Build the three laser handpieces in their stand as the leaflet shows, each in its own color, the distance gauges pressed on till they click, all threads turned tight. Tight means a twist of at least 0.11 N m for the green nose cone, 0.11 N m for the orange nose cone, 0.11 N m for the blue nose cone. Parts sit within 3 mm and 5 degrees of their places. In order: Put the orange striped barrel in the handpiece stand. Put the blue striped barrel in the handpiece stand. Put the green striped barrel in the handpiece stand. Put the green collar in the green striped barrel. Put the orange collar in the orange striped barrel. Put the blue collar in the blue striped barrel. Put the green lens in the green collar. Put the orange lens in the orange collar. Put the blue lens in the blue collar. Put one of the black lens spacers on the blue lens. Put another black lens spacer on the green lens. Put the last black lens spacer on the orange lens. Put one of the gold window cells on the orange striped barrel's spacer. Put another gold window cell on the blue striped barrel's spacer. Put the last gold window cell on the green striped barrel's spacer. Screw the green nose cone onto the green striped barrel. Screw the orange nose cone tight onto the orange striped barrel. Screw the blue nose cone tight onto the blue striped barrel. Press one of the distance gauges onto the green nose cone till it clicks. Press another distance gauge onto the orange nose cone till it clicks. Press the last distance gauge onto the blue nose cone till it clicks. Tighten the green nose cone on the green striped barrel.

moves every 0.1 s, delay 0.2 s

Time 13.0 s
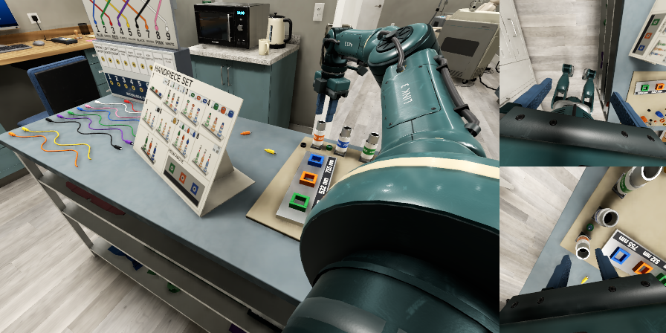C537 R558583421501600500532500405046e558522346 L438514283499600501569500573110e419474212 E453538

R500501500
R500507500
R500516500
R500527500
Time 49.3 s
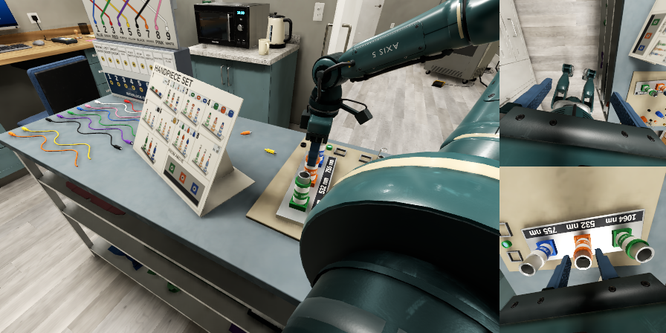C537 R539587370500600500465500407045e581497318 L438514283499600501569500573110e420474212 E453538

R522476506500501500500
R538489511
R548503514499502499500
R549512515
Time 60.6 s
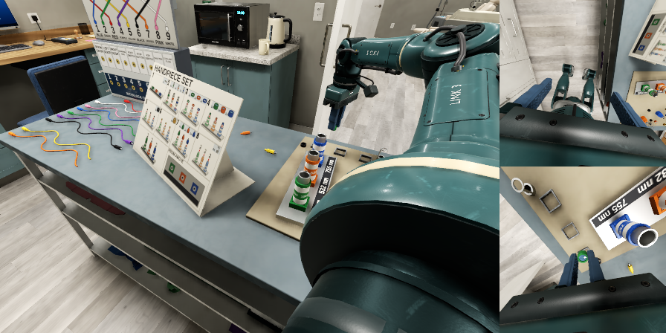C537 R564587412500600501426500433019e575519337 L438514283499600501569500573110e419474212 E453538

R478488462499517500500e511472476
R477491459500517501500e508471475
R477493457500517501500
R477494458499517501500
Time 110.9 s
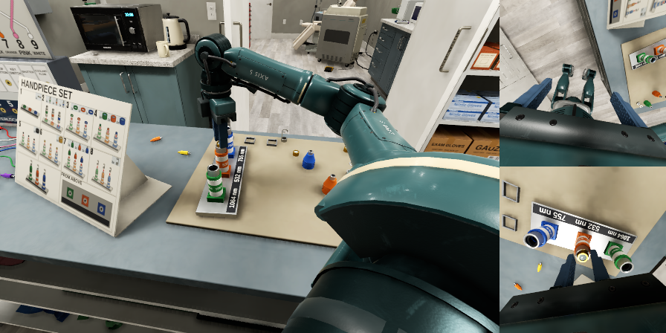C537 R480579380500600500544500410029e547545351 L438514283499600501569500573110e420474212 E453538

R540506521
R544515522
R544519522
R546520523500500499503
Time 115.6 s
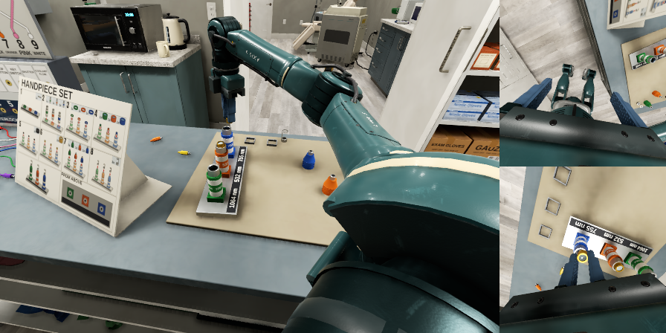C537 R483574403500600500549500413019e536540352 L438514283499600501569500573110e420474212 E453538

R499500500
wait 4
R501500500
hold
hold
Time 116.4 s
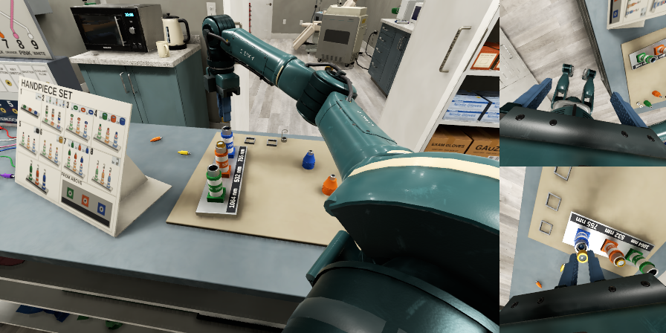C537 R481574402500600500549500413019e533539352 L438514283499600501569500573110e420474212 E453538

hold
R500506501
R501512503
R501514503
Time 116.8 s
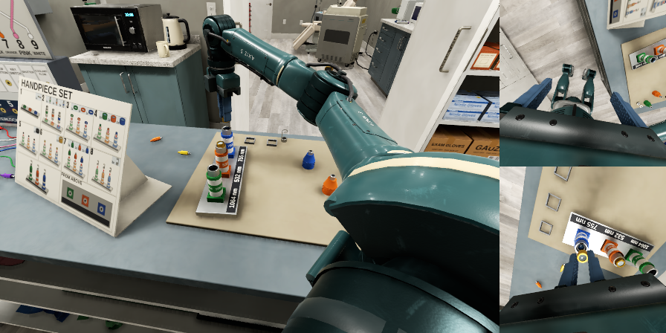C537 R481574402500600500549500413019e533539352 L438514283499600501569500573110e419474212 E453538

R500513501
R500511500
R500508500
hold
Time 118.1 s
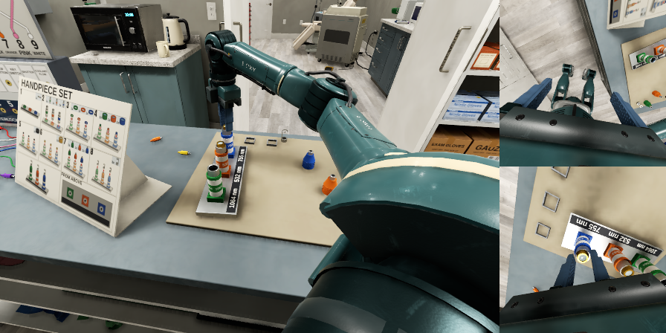C537 R481581403500600500549500413029e534542352 L438514283499600501569500573110e420474212 E453538

R511487501
R527488503500499500500
R542495505
R549504506500499500500
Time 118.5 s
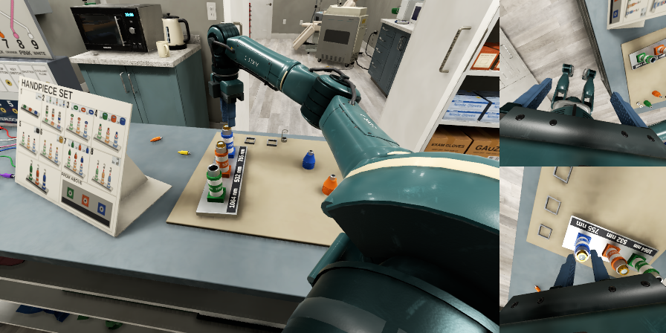C537 R485577404500600500549500413029e535541352 L438514283499600501569500573110e420474212 E453538

R551510506
R551512506500499500500
R551513506
R551513506500499500500
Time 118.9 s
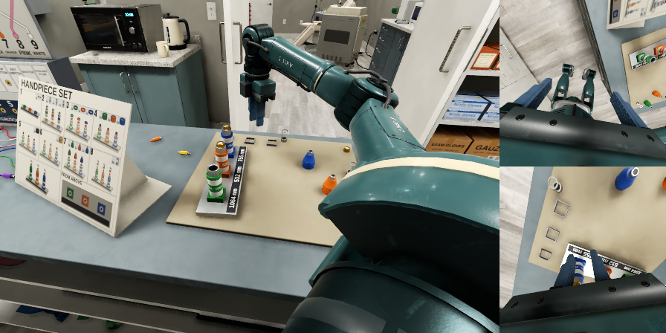C537 R506579406500600500550500414029e551542350 L438514283499600501569500573110e419474212 E453538

R551513506500499500503
R551513506500499500500
R552513506500499500500
R551513506500499500500
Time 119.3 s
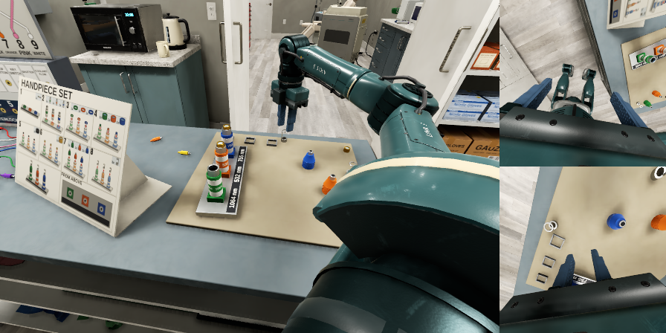C537 R529585409500600500552500414032e565543345 L438514283499600501569500573110e419474212 E453538

R552513506500499500500
R552513506500499499500
R550513506500499499500
R551514506500499500500
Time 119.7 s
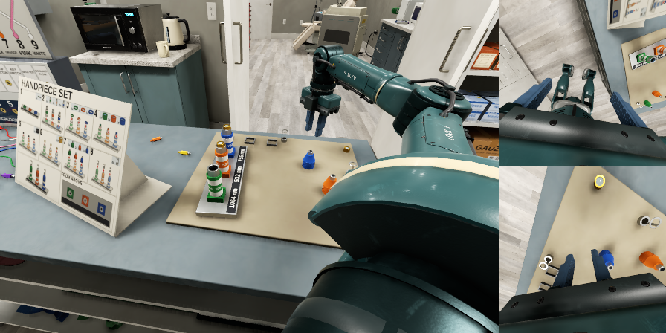C537 R551591411499600500553500415032e574542340 L438514283499600501569500573110e419474212 E453538

R549515505500499500500
R546517505
R535516504500499499500
R521514503
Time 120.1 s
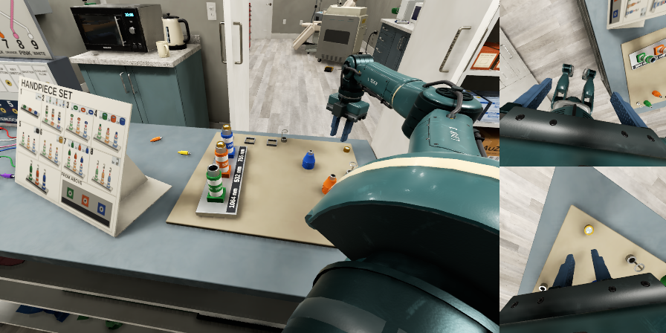C537 R571597413499600500554500416032e577542339 L438514283499600501569500573110e419474212 E453538

R510509502
R503504500
hold
hold
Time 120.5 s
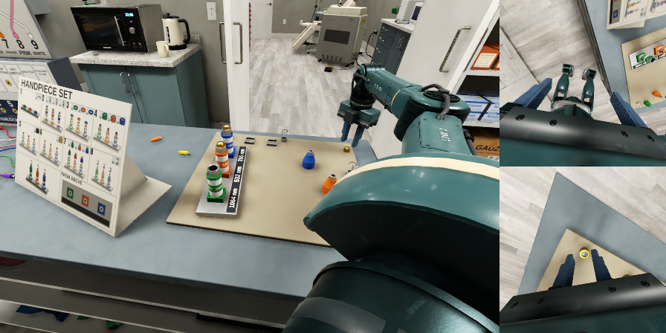C537 R582603415500600500555500417032e575544340 L438514283499600501569500573110e419474212 E453538

hold
R499505499
R498511497
R499513497
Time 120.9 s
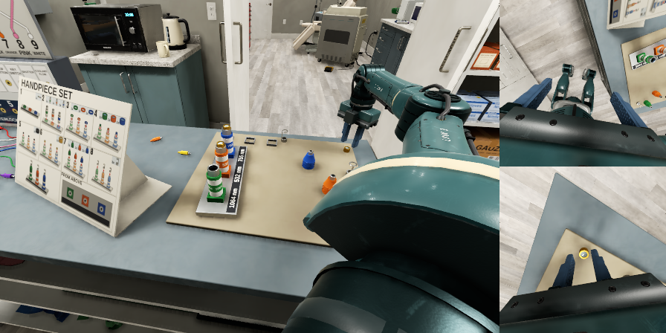C537 R582603414500600500555500417032e575544340 L438514283499600501569500573110e420474212 E453538

R499511499
hold
R500502500
hold
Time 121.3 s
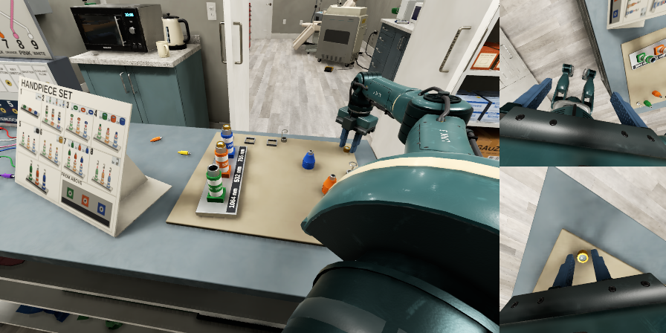C537 R581608413500600500555500417032e576545339 L438514283499600501569500573110e419474212 E453538

R500500500500500500482
hold
hold
hold
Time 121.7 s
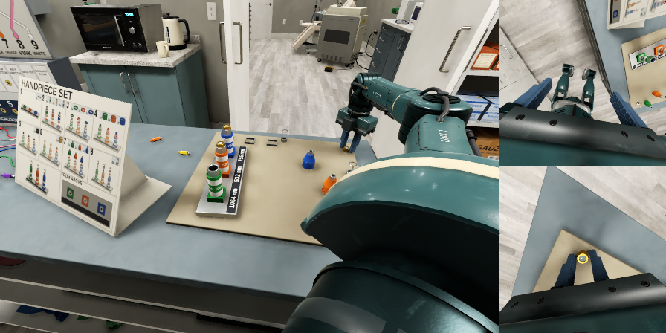C537 R581608413500600500555500417022e576545339 L438514283499600501569500573110e419474212 E453538

hold
R500500500500500500494
R500497500
R499491499500499500500
R494482496500497500500
R484473491500494500500
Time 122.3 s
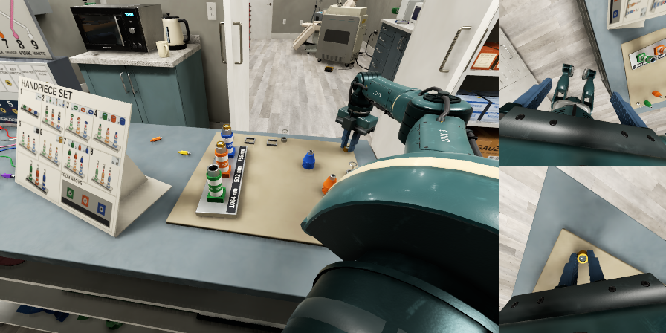C537 R581607413500600500555500417019e576545339 L438514283499600501569500573110e419474212 E453538

R473471485500492501500
R465476480500491501500
R459483477500491500500
R456487475500491500500
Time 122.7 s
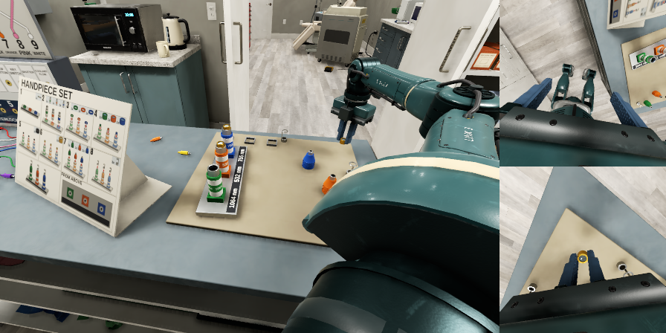C537 R572596409500600500563500422019e582541335 L438514283499600501569500573110e420474212 E453538

R455489474499490501500
R456490475499490501500
R455490475499490500500
R455490475499491500500
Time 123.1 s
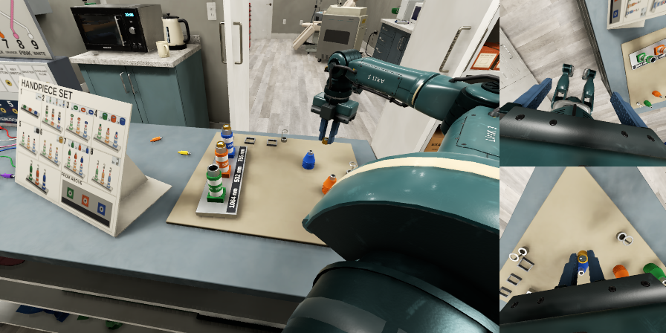C537 R553590398500600500574500432019e587537331 L438514283499600501569500573110e419474212 E453538

R455490475499491501500
R456490475500490501500
R456490475500490500500
R455490475499490500500
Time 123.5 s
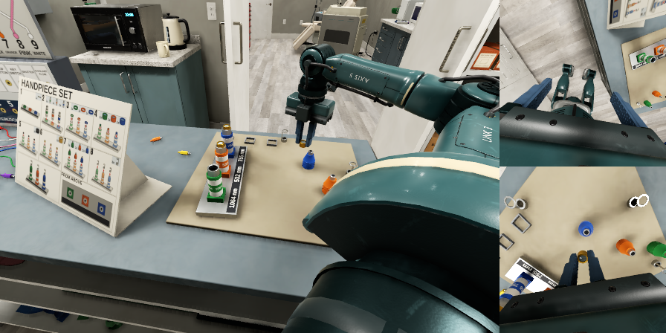C537 R534586387500600500582500443019e586538332 L438514283499600501569500573110e420474212 E453538

R456490475499491500500
R455490475500491500500e478504515 Le500500501
R455489475500491501500
R455489475499490501500
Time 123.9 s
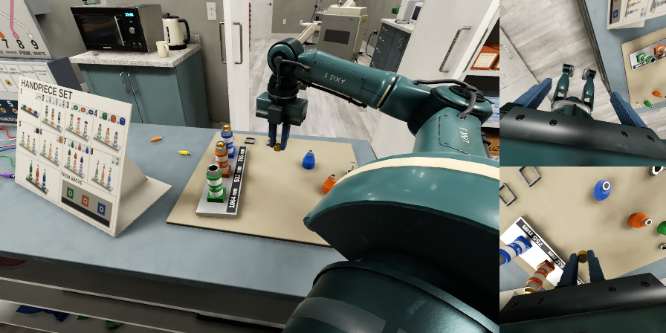C537 R515581376500600500590500456019e579541337 L438514283499600501569500573110e419474212 E453538

R456491474499490500500
R455490474500490500500
R457490475500491500500
R460492477500492500500
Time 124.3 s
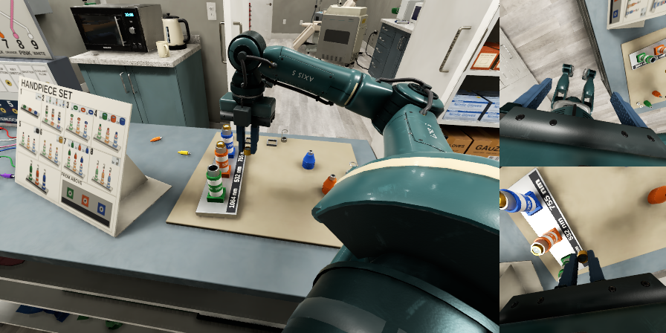C537 R495577365500600500595500470019e567543345 L438514283499600501569500573110e419474212 E453538

R467495481500493500500e470495509
R478498488e484493504
R489499494499499501500e492496502
R496501498
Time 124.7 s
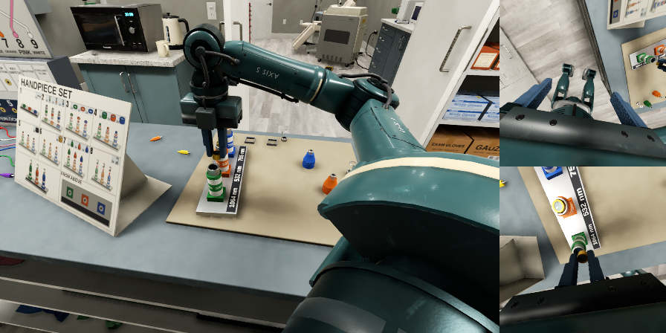C537 R479573356501600501598499481019e551542350 L438513283499600501569500573110e420474212 E453538

hold
R500499500
hold
hold
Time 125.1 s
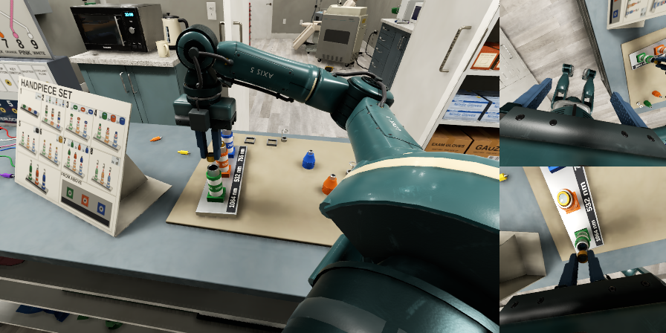C537 R477574355500600500598500481019e549541350 L438514283499600501569500573110e419474212 E453538

R500506502
R500512503
R501515503
R501514501
R500511500
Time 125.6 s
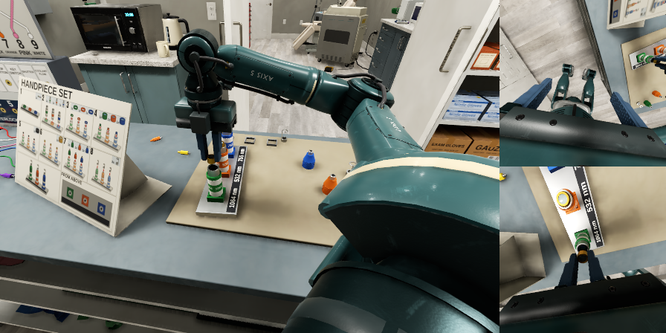C537 R477576355500600500598500481019e549542350 L438514283499600501569500573110e419474212 E453538

R500508500
hold
R500501500
hold
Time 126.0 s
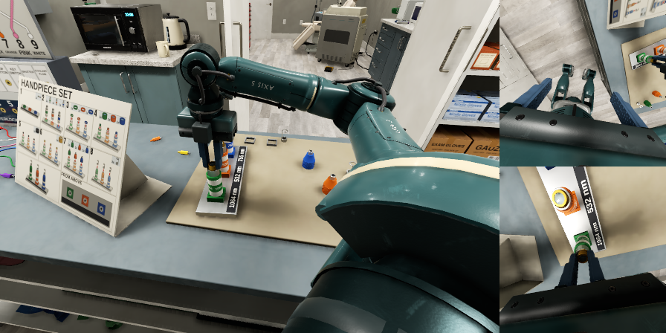C537 R478581356500600500598500481019e550544350 L438514283499600501569500573110e419474212 E453538

hold
R500500500500500500510
hold
hold
hold
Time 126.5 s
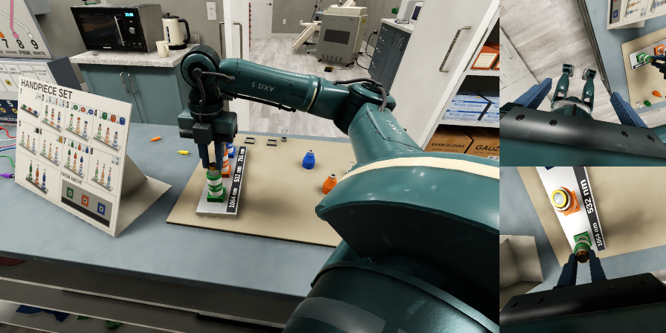C537 R478581356500600500598500481022e550544350 L438514283499600501569500573110e419474212 E453538

R500496500
R500490500
R510487499
R527487498
R541492496500499500500
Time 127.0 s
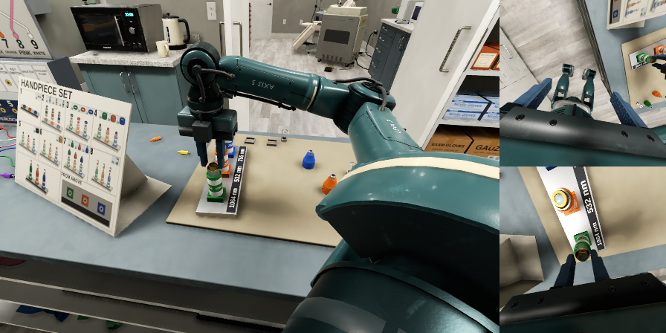C537 R478579356500600500598500481029e550543350 L438514283499600501569500573110e419474212 E453538

R549500495
R551506495500499500500
R551508496500499500500
R551510495
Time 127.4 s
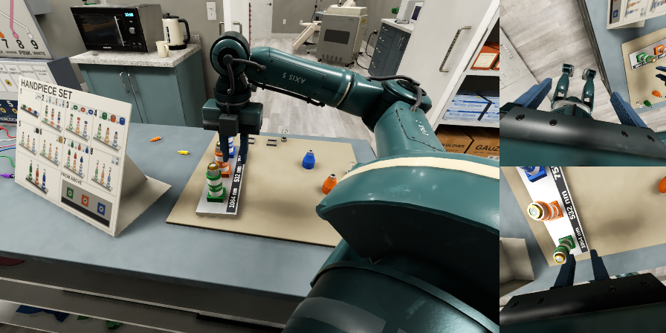C537 R493576354500600500598500482029e565542345 L438514283499600501569500573110e419474212 E453538

R551510495500499499500
R552510496500499499519
R552510496
R552510495500499500500e533489453
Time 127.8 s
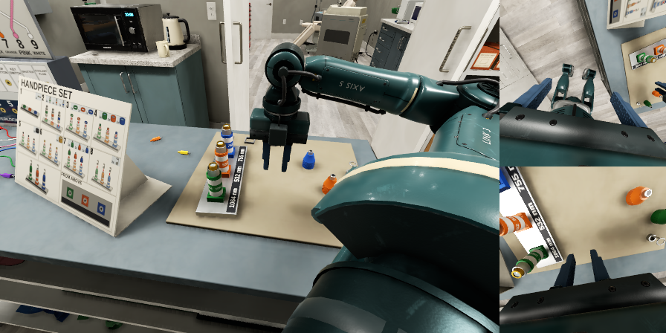C537 R516580352500600500599500484029e587538331 L438514283500600501569500573110e419474212 E453538

R552510495e529494452
R552509495500499500500
R551510495500499499500
R551510495500499499500
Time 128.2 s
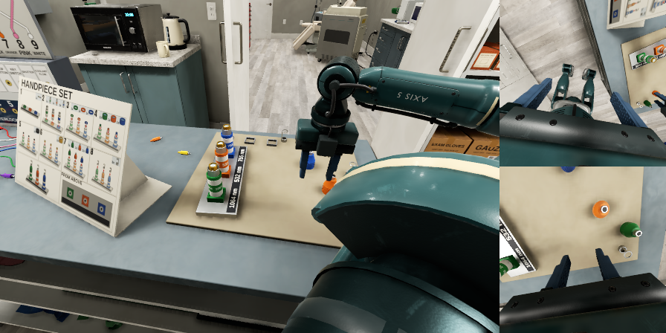C537 R539585350499600500599501485048e602533310 L438514283499600501569500573110e419474212 E453538

R547510496
R538509497
R525508498500499499500
R514505499e502502490
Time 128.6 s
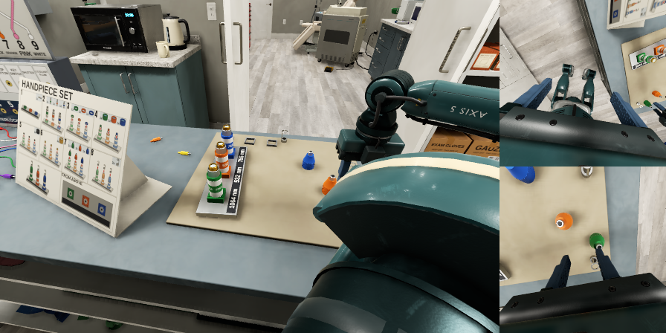C537 R560590347499600500599501486048e609531290 L438514283499600501569500573110e419474212 E453538

hold
R501500500
hold
hold
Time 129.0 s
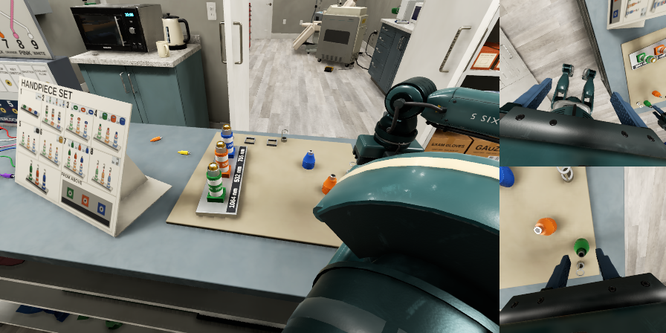C537 R567592347500600500599500487048e610531285 L438514283499600501569500573110e419474212 E453538

R498507498
R496516496
R497529497
R499536499e499504507
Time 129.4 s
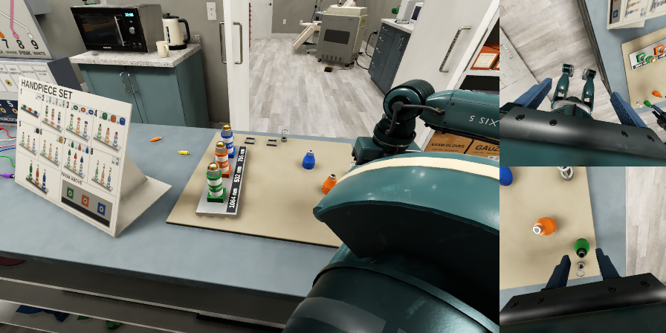C537 R567594346500600500599500487048e610530285 L438514283499600501569500573110e419474212 E453538

R500530500e499506507
R500519500
R500509500
hold
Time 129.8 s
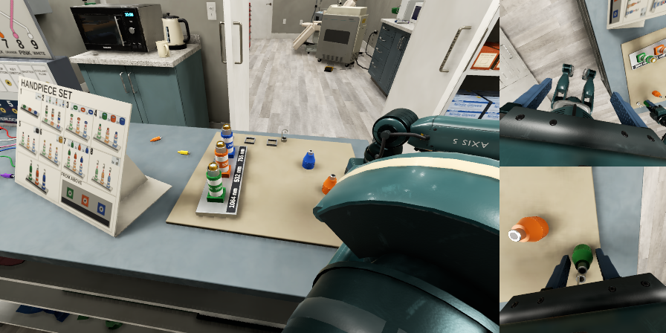C537 R566607346500600500599500487048e609532287 L438514283499600501569500573110e419474212 E453538

hold
R500500500500500500477
hold
hold
hold
